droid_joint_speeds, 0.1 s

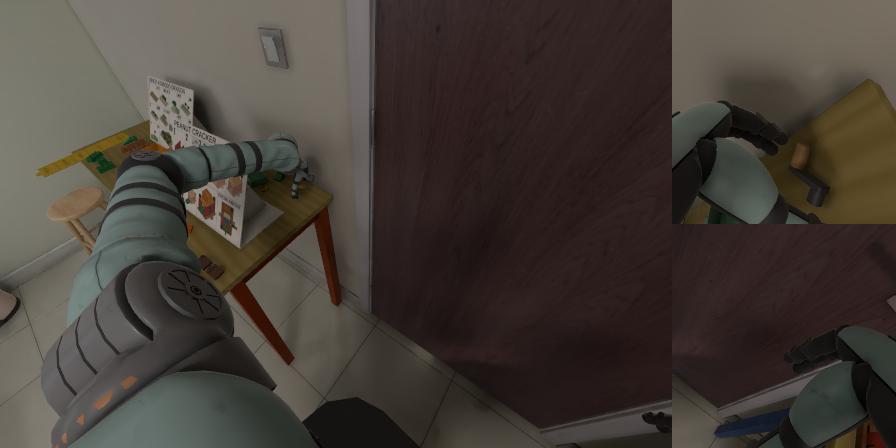R joints 14 -7 -3 144 60 -160 69, 363 -188 905, -8 0 -100, 100 0 -8, 81, tips 13 -10 103, 18 89 104, 3 90 105. L joints 36 85 -46 77 70 -55 56, 493 625 855, -13 20 -97, -89 -45 3, 72, tips 13 3 105, 18 -82 106, 4 -82 106. Torso joints 238. Base. Head 43 41. Camera 121 60 1363, 46 51 -73, 68 -73 -9

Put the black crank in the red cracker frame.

[0.00, 0.00, 0.00, 0.00, 0.00, 0.00, 0.00, 0.00, 0.000, 0.000, 0.000, 0.000, 0.000, 0.000, 0.000, 0.000, 0.000, 0.22, -0.30, -0.02, -0.61, -0.13, -0.22, 0.16, 0.11, 0.000, 0.000, 0.000, 0.000, 0.000, 0.000, 0.000, 0.000, 0.000, 0.000, 0.000, 0.000, 0.00, 0.00, 0.00]
